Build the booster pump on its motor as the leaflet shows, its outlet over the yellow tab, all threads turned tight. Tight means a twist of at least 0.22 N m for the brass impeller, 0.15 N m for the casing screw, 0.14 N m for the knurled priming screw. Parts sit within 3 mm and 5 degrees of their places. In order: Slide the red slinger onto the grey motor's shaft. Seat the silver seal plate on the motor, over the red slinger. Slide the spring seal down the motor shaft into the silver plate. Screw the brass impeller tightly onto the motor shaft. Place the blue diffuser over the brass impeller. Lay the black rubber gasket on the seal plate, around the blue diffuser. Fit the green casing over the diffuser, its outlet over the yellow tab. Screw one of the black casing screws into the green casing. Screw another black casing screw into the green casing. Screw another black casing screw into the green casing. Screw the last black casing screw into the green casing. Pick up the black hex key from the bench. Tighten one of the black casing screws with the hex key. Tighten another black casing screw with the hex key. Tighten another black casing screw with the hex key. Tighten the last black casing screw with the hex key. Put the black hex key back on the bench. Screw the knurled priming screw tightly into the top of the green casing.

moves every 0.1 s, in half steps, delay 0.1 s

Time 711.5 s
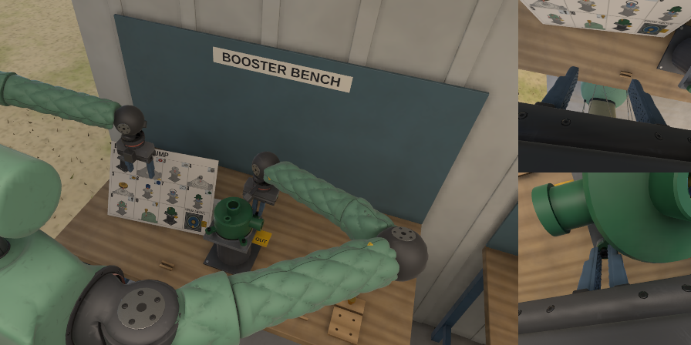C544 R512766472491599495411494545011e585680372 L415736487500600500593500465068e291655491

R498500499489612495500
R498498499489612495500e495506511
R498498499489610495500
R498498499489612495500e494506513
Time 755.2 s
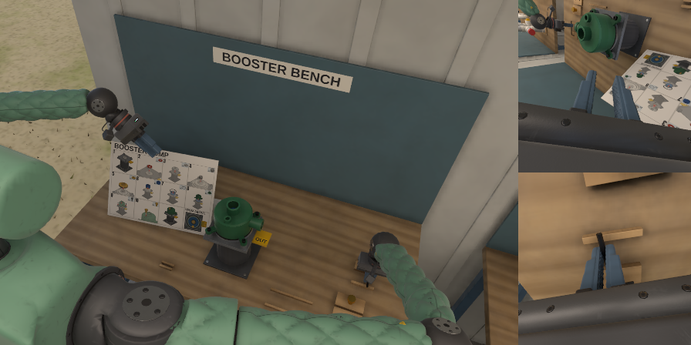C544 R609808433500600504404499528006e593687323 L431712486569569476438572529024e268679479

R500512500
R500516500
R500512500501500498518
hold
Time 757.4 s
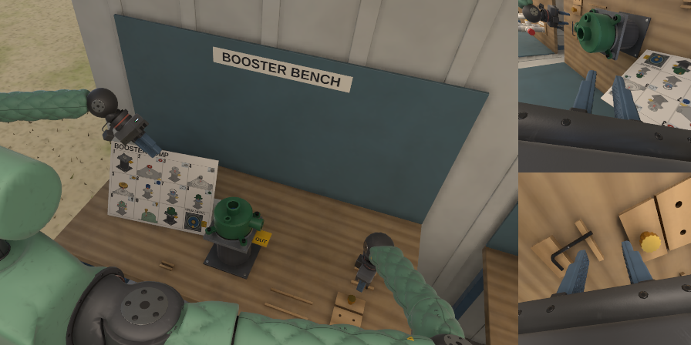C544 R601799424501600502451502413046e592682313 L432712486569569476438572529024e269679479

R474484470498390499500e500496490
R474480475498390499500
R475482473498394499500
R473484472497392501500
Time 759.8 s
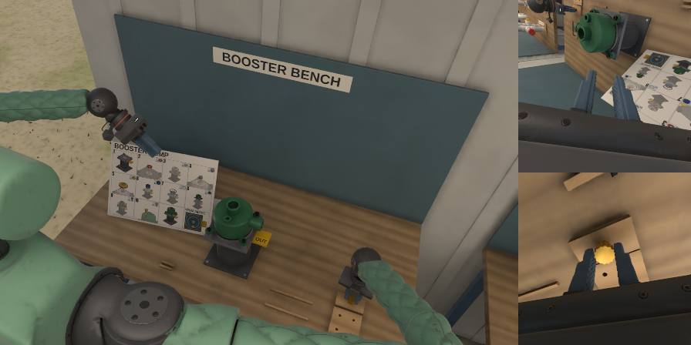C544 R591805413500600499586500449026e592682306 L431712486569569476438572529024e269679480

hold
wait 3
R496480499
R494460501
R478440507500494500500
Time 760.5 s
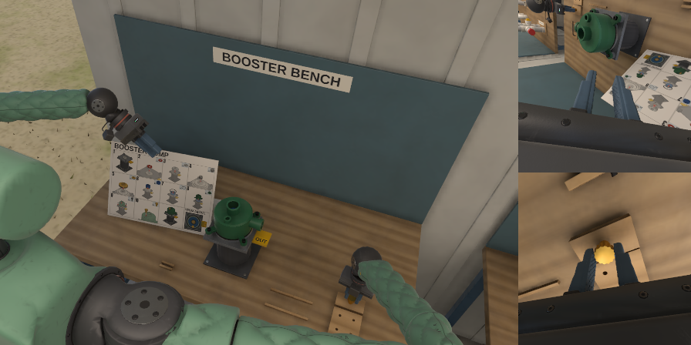C544 R591803413500600499586500449026e592681306 L432712486569569476438572529024e269679480

R457430514500488500500
R433424524500482500500
R418428531500476500500
R409432534500472500500
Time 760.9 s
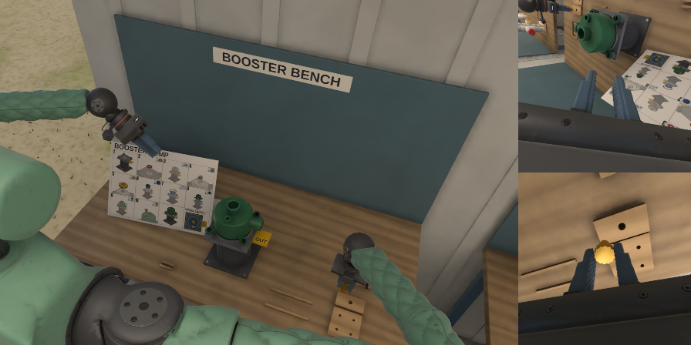C544 R581789417500600499591500458026e591679303 L431712486569569476438572529024e268679479

R409434534500474500500e507492543
R409434534499474502500e507492546
R409432534499474502500e507492553
R407434533500472500500e506492558
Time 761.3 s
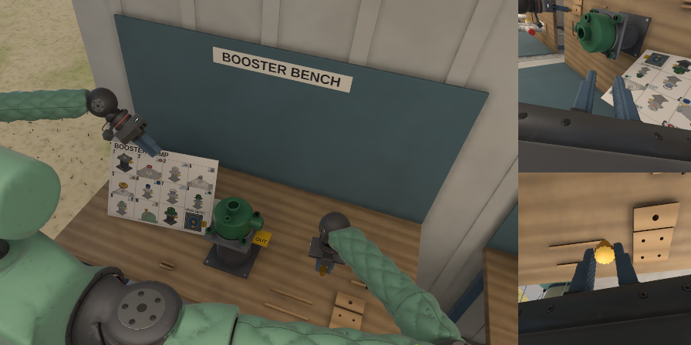C544 R562776424500600499597500476026e592678308 L432712486569569476438572529024e269679480

R407434533502474501500
R406432535502474501500
R409434534500474500500
R407434533500472500500
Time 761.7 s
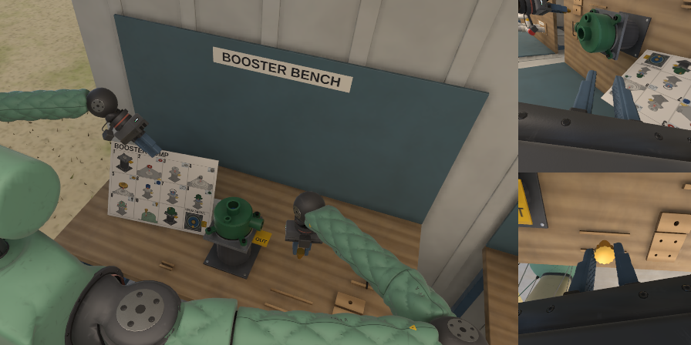C544 R543762431500600500600500495026e593676318 L431712486569569476438572529024e269678480

R406434535500472500500e500482588
R409434534499474502500
R407432533500474500500
R406434535500474500500
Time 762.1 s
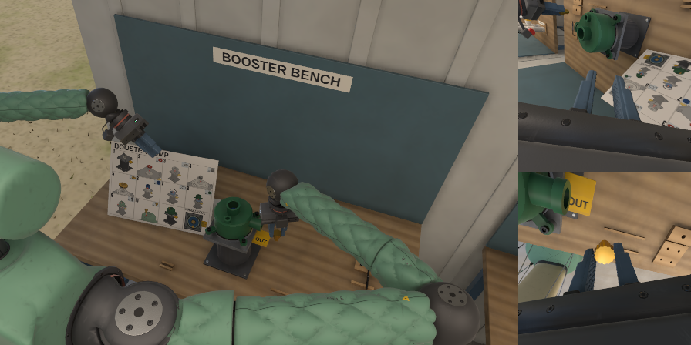C544 R524749439500600500599500515026e593672333 L431712486569569476438572529024e269679480

R403438535500472500500
R403446535499472502500e482474607
R397452536502470501500
R399468537500470500500
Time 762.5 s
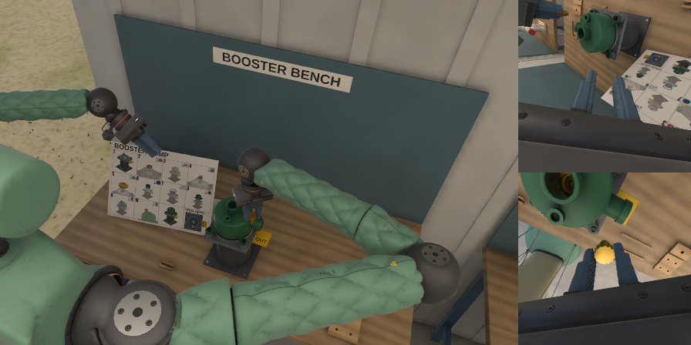C544 R504737446500600499594500535026e591668353 L431712486569569476438573529024e269678480

R404486534500472500500
R436510522500482500500e474508577
R470530508502492501500e483514542
R496526499
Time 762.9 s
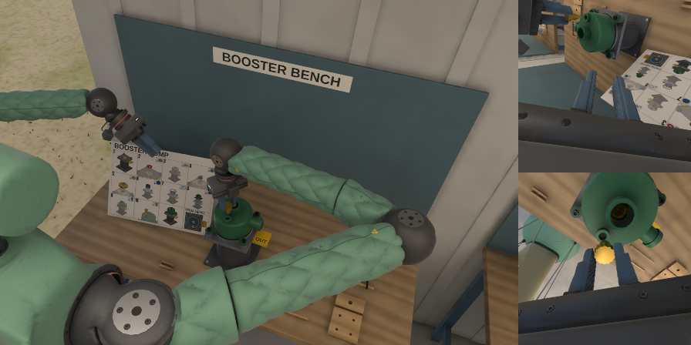C544 R487737453501600499587500550026e585666373 L431713486569569476438573529024e269678480

hold
hold
L499498497
hold
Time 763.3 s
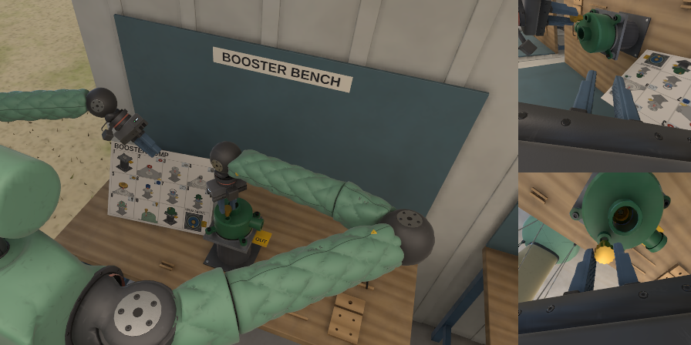C544 R487739453500600500587500550026e584667373 L431712486569569476438573529024e269678479

hold
hold
R501498498500498500500
hold
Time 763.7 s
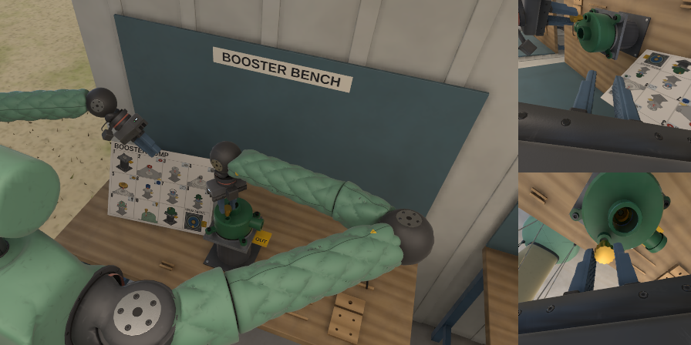C544 R487739453500600500587500550026e584668374 L431712486569569476438573529024e269679480

R501498496500500500500
hold
hold
R499504497
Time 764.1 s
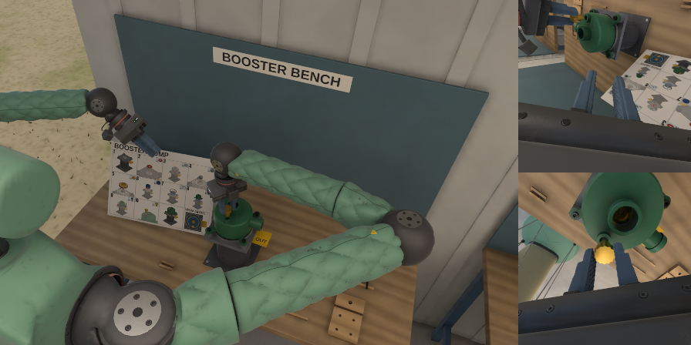C544 R488740453500600500586500550026e584668373 L431712486569569476438573529024e269679480

R498510496
R498512496
R498510496
R501510496
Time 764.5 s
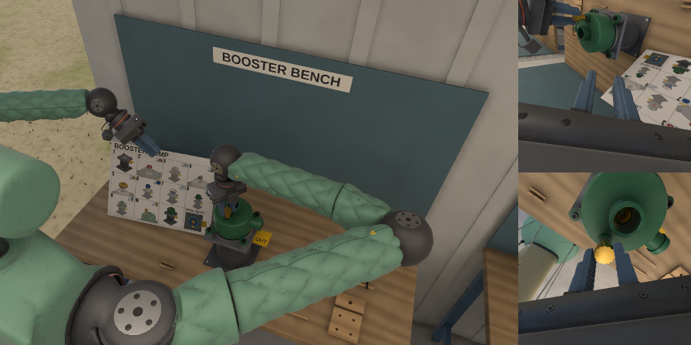C544 R487742452500600500586500550026e584669374 L431712486569569476438573529024e269679480

R501508496500508500500
R499504497500546500500
R499500497500588500500e498506506
R499500497500610500500
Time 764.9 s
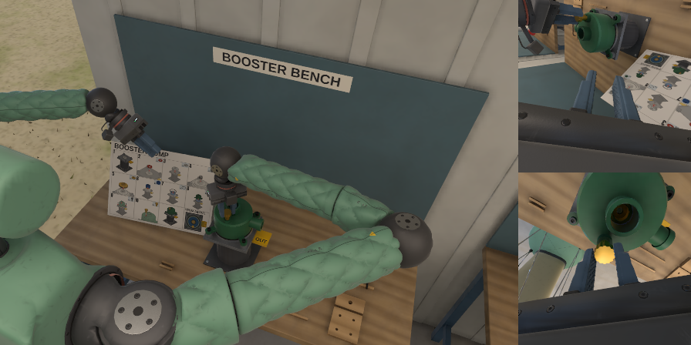C544 R487743452500600500595500531025e584670373 L431712486569569476438573529024e269679480

R499500497500616500500
R499500497500616500500e497510508
R499500497500616500500
R499500497500616500500
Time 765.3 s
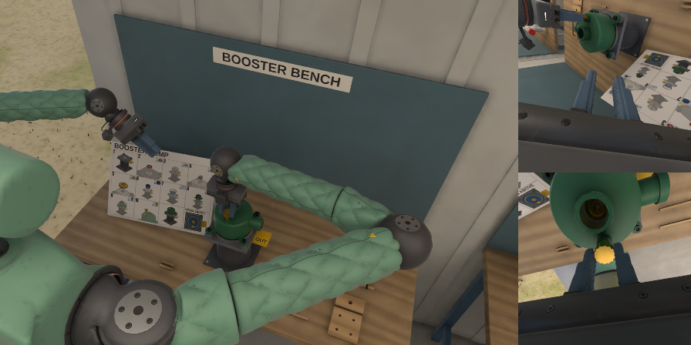C544 R487744452500600500587500451025e584671373 L431712486569569476438573529024e269678480

R499500497500616500500e498508506
R499500497500614500500
R499500497498614499500
R499500497500614500500e498510506
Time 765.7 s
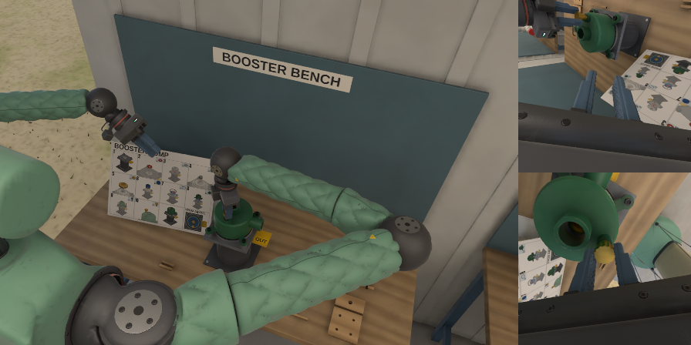C544 R487744452500600500523500403025e585672373 L431712486569569476438573529024e269679480

R499500497500616500500
R499500497500616500500
R499500497500614500500e495510507
R499500497500614500500
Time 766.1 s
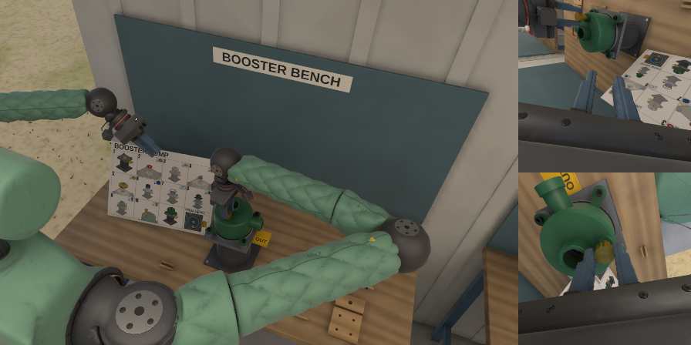C544 R487744452500600500442500418025e585674373 L431712486569569476438573529024e269679480

R499500497500614500500
R499500497500616500500e498510506
R499500497500614500500
R499500497500614500500
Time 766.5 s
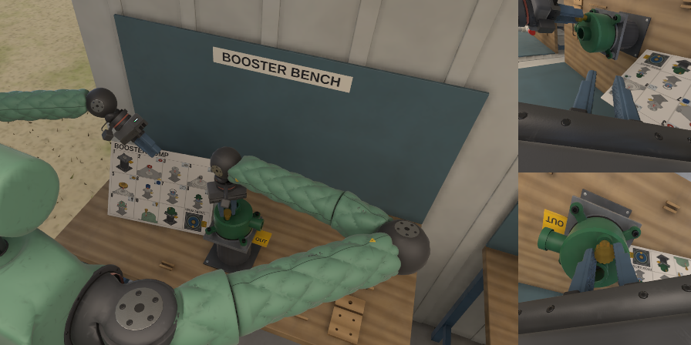C544 R487744452500600500401500486025e585675373 L431713486569569476438573529024e269678479

R499500497500616500500e494512508
R499500497500614500500
R499500497500618500500
R499500497500614500500e498510506
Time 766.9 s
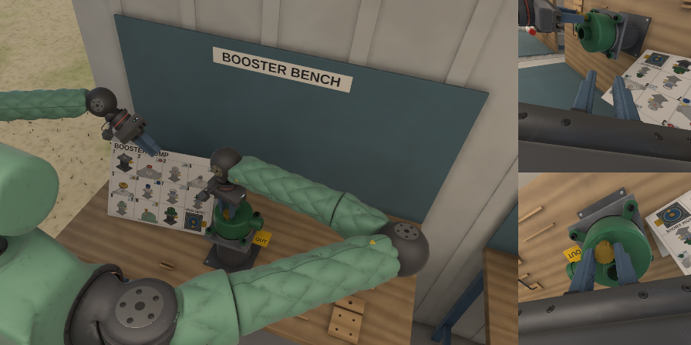C544 R487744452500600500423500564025e585677372 L431712486569569476438573529024e269678480

R499500497500614500500
R499500497500616500500
R499500497500608500500e494512508
R499500497500570500500
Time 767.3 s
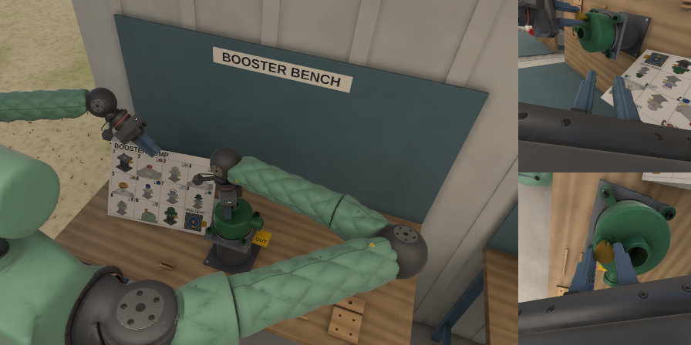C544 R487744452500600500495500600025e585679372 L431712486569569476438573529024e269679480

hold
R499500497500504500500
hold
hold
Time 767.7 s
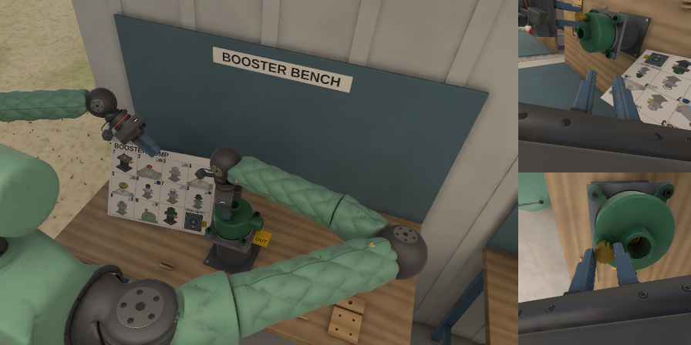C544 R487744452500600500516500599025e585679372 L431712486569569476438573529024e269678480

R499500497500500500511
hold
hold
hold
R499496497500492500500
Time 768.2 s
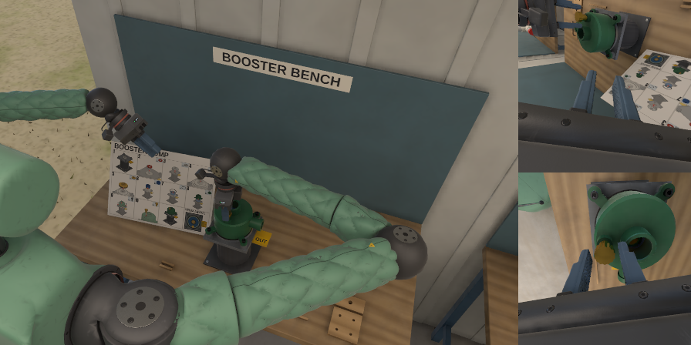C544 R487744452500600500516500599036e585680372 L431712486569569476438573529024e269678480

R499496497500454500500
R499496497500414500500e496498509
R499498497500392500500
R499498497500388500500e496494509
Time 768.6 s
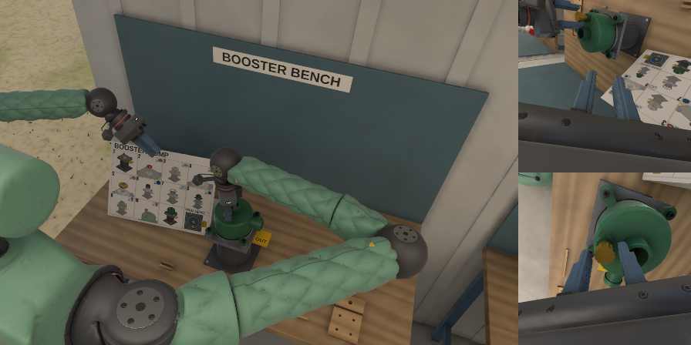C544 R487744452500600500475500597036e585679372 L431712486569569476438573529024e269678479

R501496498500390500500
R501496498500390500500e496490509
R499498497500390500500
R498496499500388500500
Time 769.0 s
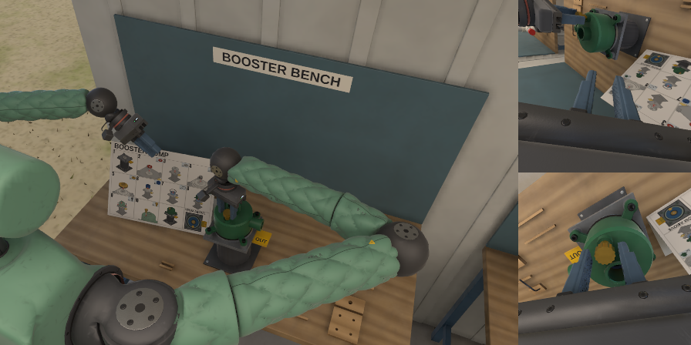C544 R487744452500600500413500550036e585677373 L431712486569569476438573529024e269678480

R499498497499386502500e497496508
R501498498499388502500
R501496498502388501500
R499498497502388501500e498494506
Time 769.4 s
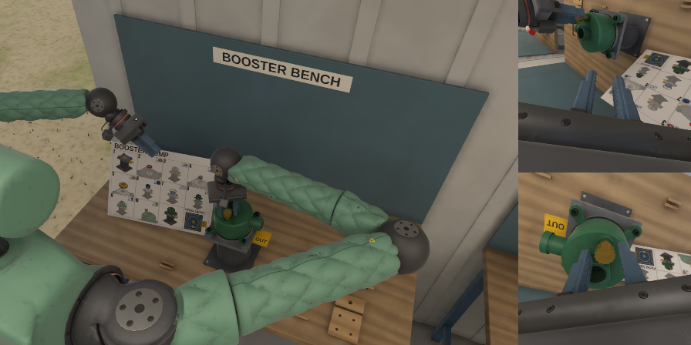C544 R488744452500600499404500472036e585676373 L431712486569569476438573529024e269678480

R499498497500388500500 Le508502506
R499496497500390500500
R498494499500388500500
R499502497500388500500
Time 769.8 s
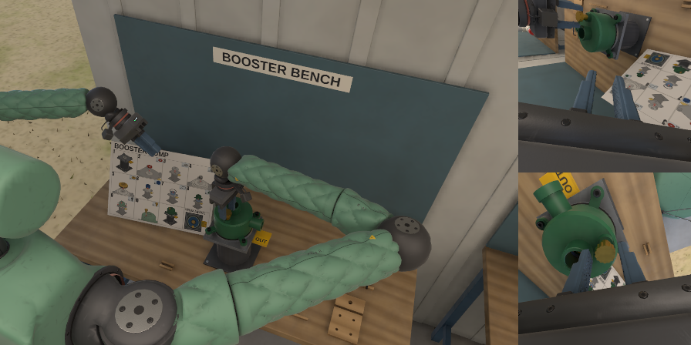C544 R487744452500600500454500411036e585673373 L431712486569569476438573530024e269678480

R499498497500388500500
R499498497500388500500e496496509
R499496497500388500500
R499496497500388500500e496492509
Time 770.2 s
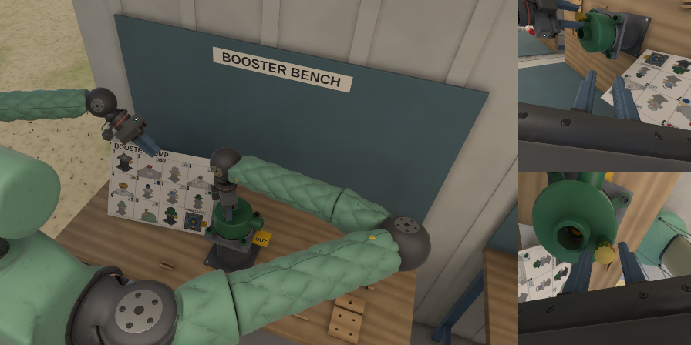C544 R487744452500600500532500405036e584673373 L431712486569569476438573529024e269678480

R499498497499390502500
R501498498500388500500
R501498498500390500500e496498509
R499496497500390500500
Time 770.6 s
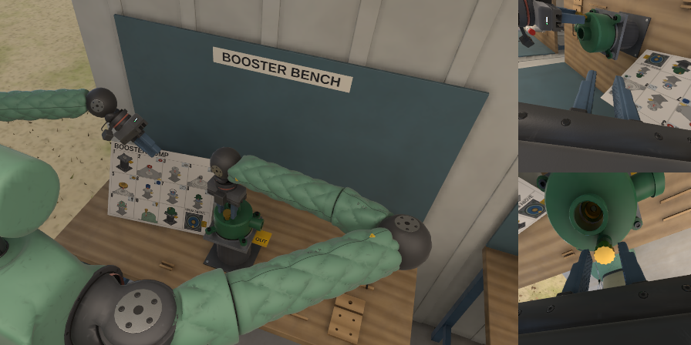C544 R487744452500600500591500458036e584672373 L431712486569569476438573529024e269678480

R499496497500388500500e496492509 Le508502506
R499498497500396500500 Le507516505
R498496499500434500500
R498498499500472500500
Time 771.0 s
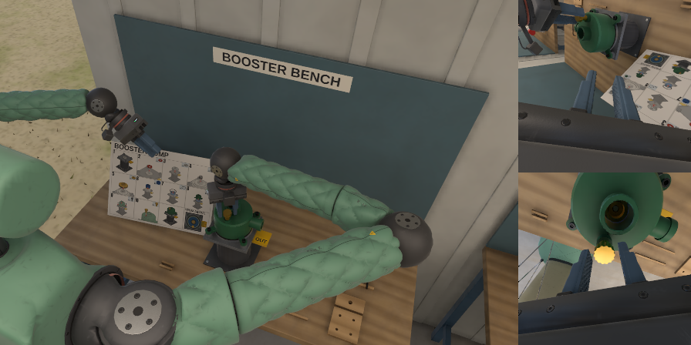C544 R487744452500600500595500531036e584670374 L431712486569569476438573529024e269678479

hold
R501498498500500500464
hold
hold
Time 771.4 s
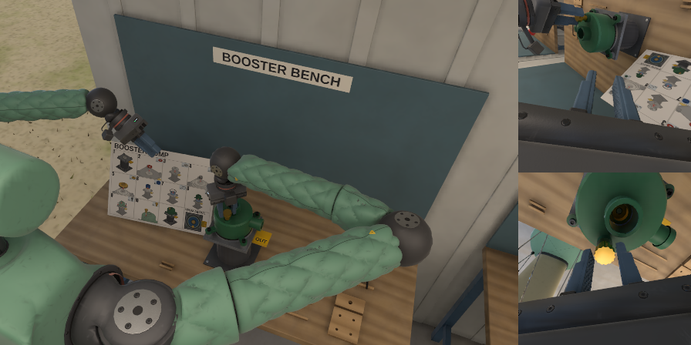C544 R487744452500600500593500536026e584669374 L431712486569569476438573529024e269679479

hold
R501498496500508500500
R501498496500546500500
R499498497500586500500
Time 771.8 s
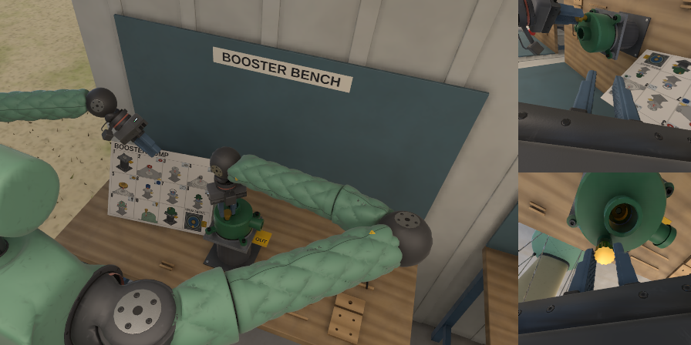C544 R487744452500600500595500531025e584670374 L431712486569569476438573529024e269679479

R499498497500608500500e500512507
R499498497500610500500
R499498497500614500500e498506506
R499498497500612500500
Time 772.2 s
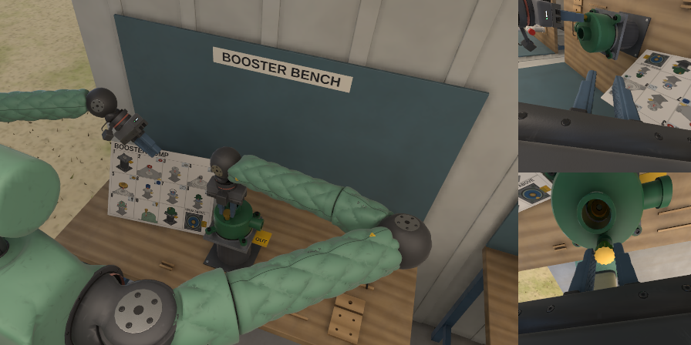C544 R487744452500600500590500456025e584671374 L431712486569569476438573529024e269679479

R499498497500610500500
R499498497500610500500e499508504
R499498497500612500500
R499498497500610500500
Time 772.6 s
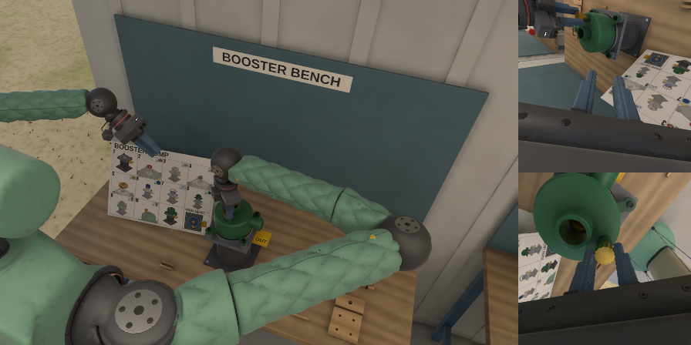C544 R488744452500600500532500405025e585672373 L431712486569569476438573529024e269679479

R499498497500612500500e498508506
R499498497500610500500 Le508496506
R498498499498610499500
R498498499498612499500
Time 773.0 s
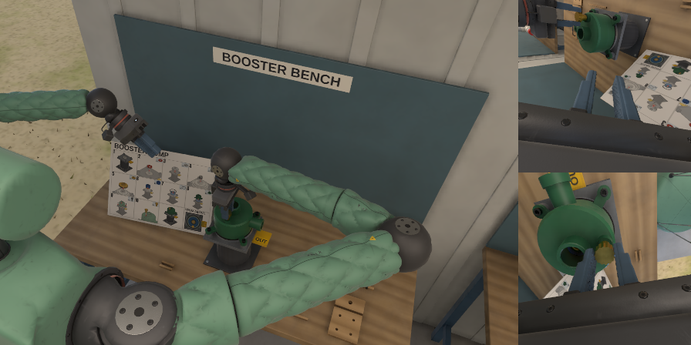C544 R488744452500600500453500412025e585673373 L431712486569569476438573529024e269679480

R498498499500612500500
R498498499501614498500
R498498499501610498500
R498498499500610500500e499508504
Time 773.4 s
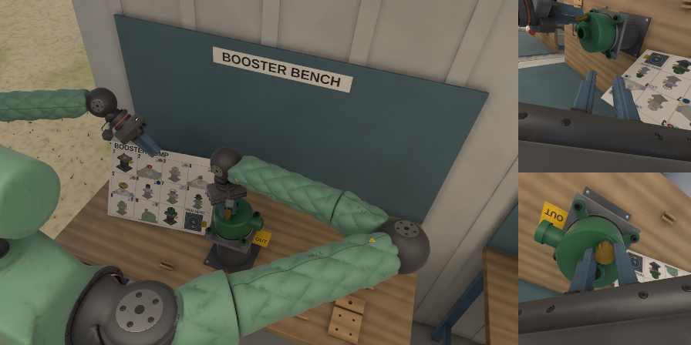C544 R487744452500600499404500472025e585675373 L431712486569569476438573529024e269678480

R500498500500614500500
R500498500501610498500
R500498500501610498500e499510504
R501498498501614498500
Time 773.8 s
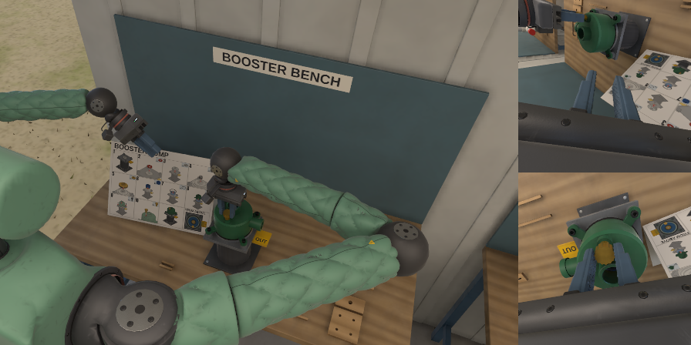C544 R487744452500600499413500550025e585677373 L431712486569569476438573529024e269678480

R501498498501614498500
R501498498501612498500e495512507
R501498498500612500500 Le507506505
R501498498500604500500e498504506
